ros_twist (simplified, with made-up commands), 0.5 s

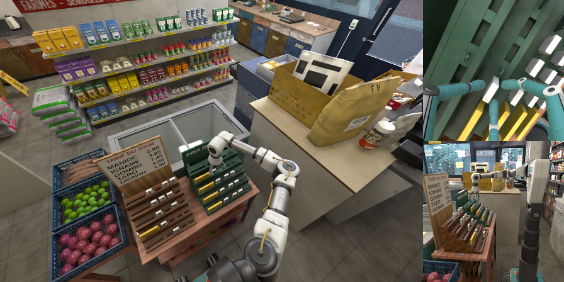R 547 -367 187, 8 -1 -100, -100 0 -8, 29, tips 0 -22 200, 18 11 200, -18 11 200. Base. Camera 46 -51 1186, 56 -33 -76, -51 -86 0

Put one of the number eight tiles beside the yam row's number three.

twist: {linear: {x: 0.011, y: 0.158, z: 0.095}, angular: {x: 0.01, y: -0.03, z: 0.00}}
gripper: {position: 0.028}
thumb: {thumb_x: 0.000, thumb_y: 0.003, thumb_z: -0.001}
index: {index_x: 0.000, index_y: 0.000, index_z: 0.000}
middle: {middle_x: 0.000, middle_y: 0.000, middle_z: 0.000}
cmd_vel: {linear: {x: 0.000, y: 0.000}, angular: {z: 0.000}}
